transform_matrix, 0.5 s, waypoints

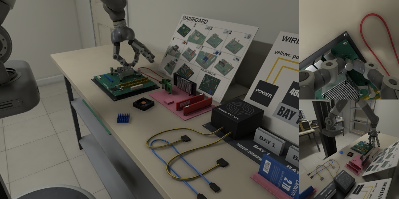R 598 225 59, 14 -9 -99, 81 -55 17, 11, tips 0 -19 175, 30 114 165, 0 15 177, -30 114 165. Camera 143 -760 434, 44 76 -47, 86 -51 -2
matrix: 0.563 0.814 0.142 0.598 0.827 -0.555 -0.093 0.225 0.003 0.170 -0.985 0.059; gripper: 0.011; thumb: 0.000 -0.019 0.175; index: 0.030 0.114 0.165; middle: 0.000 0.015 0.177; ring: -0.030 0.114 0.165

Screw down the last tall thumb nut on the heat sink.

matrix: 1.000 -0.022 -0.001 0.599 -0.022 -0.985 -0.173 0.226 0.003 0.173 -0.985 0.060; gripper: 0.000; thumb: 0.000 -0.014 0.173; index: 0.030 0.099 0.174; middle: 0.000 0.008 0.175; ring: -0.030 0.099 0.175
